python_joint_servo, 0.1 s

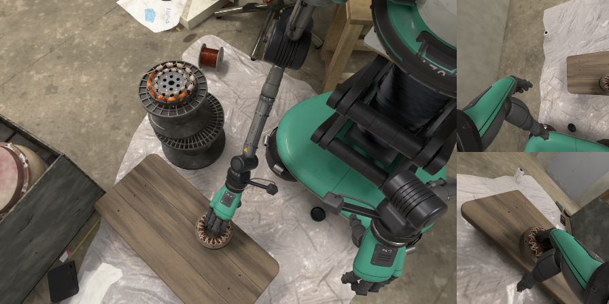R joints 23 14 -26 52 -51 -4 71, 449 -191 154, 6 1 -100, 98 19 6, 96, tips 15 -12 123, 21 105 124, 4 106 125, -13 107 122, -28 104 102. L joints 17 7 -31 134 -18 -112 58, 403 94 526, -27 -19 -94, -78 -54 33, 96, tips 15 12 123, 21 -106 124, 4 -106 125, -13 -107 122, -28 -104 102. Torso joints 22. Camera 630 -3 1181, -31 -30 -90, -67 74 -2
right.servo_j([0.410, 0.239, -0.460, 0.907, -0.895, -0.073, 1.230])
right.gripper.move(0.096)
right.move_thumb(0.015, -0.012, 0.123)
right.move_index(0.021, 0.105, 0.124)
right.move_middle(0.004, 0.106, 0.125)
right.move_ring(-0.013, 0.107, 0.122)
right.move_little(-0.028, 0.104, 0.102)
left.servo_j([0.302, 0.116, -0.534, 2.340, -0.309, -1.963, 1.011])
left.gripper.move(0.096)
left.move_thumb(0.015, 0.012, 0.123)
left.move_index(0.021, -0.106, 0.124)
left.move_middle(0.004, -0.106, 0.125)
left.move_ring(-0.013, -0.107, 0.122)
left.move_little(-0.028, -0.104, 0.102)
torso.move(0.022)

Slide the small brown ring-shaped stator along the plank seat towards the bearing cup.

right.servo_j([0.416, 0.210, -0.527, 0.923, -0.876, -0.130, 1.207])
right.move_index(0.023, 0.106, 0.125)
right.move_little(-0.029, 0.105, 0.102)
